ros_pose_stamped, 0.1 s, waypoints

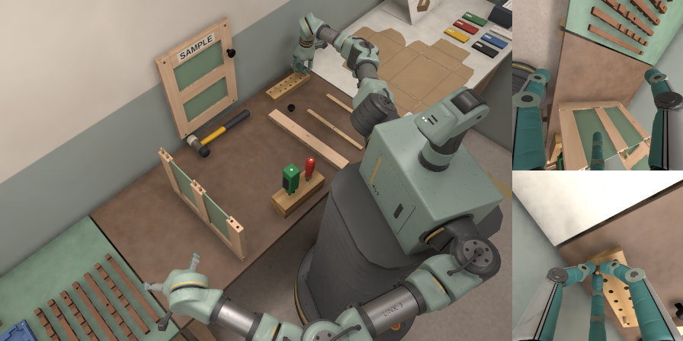R -9 -824 39, 4 -9 -99, 51 86 -6, 9, tips 0 -13 147, 11 6 147, -11 6 147. L 669 1 229, 18 -42 -89, 94 -18 28, 142, tips 0 82 147, 72 -42 146, -72 -42 146. Base. Camera 539 349 1233, -14 -52 -84, -95 31 -3
right_pose: {position: {x: -0.0088, y: -0.8243, z: 0.0393}, orientation: {x: 0.266, y: 0.963, z: -0.040, w: 0.031}}
right_gripper: {position: 0.0093}
right_thumb: {thumb_x: 0.0000, thumb_y: -0.0127, thumb_z: 0.1468}
right_index: {index_x: 0.0108, index_y: 0.0063, index_z: 0.1470}
right_middle: {middle_x: -0.0110, middle_y: 0.0062, middle_z: 0.1467}
left_pose: {position: {x: 0.6691, y: 0.0013, z: 0.2291}, orientation: {x: 0.767, y: 0.596, z: -0.058, w: 0.229}}
left_gripper: {position: 0.1421}
left_thumb: {thumb_x: 0.0000, thumb_y: 0.0820, thumb_z: 0.1465}
left_index: {index_x: 0.0716, index_y: -0.0416, index_z: 0.1463}
left_middle: {middle_x: -0.0716, middle_y: -0.0415, middle_z: 0.1465}
base: {forward: 0.0000, left: 0.0000, turn_left: 0.000}

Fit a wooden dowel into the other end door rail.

right_pose: {position: {x: -0.0087, y: -0.8244, z: 0.0437}, orientation: {x: 0.266, y: 0.963, z: -0.040, w: 0.032}}
right_gripper: {position: 0.0000}
right_thumb: {thumb_x: 0.0000, thumb_y: -0.0031, thumb_z: 0.1426}
right_index: {index_x: -0.0015, index_y: -0.0009, index_z: 0.1407}
right_middle: {middle_x: 0.0008, middle_y: -0.0008, middle_z: 0.1405}
left_pose: {position: {x: 0.6635, y: 0.0044, z: 0.2303}, orientation: {x: 0.785, y: 0.570, z: -0.062, w: 0.234}}
left_thumb: {thumb_x: 0.0000, thumb_y: 0.0816, thumb_z: 0.1469}
left_index: {index_x: 0.0715, index_y: -0.0415, index_z: 0.1464}
left_middle: {middle_x: -0.0713, middle_y: -0.0417, middle_z: 0.1464}
base: {forward: -0.0003, left: -0.0004, turn_left: 0.001}
